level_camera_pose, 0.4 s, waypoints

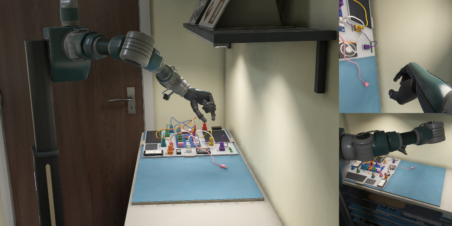R 142 395 1579, 34 77 -55, 86 -2 50, 13, tips 15 27 124, 15 67 125, 6 43 74, -10 40 66, -22 39 59. Camera 593, -1 23 97, 100 3 0
R536599645534577445586498550013t500500500i500500500m500500500r500500500l500500500

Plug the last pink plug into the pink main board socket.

R547621633542568440583498556014
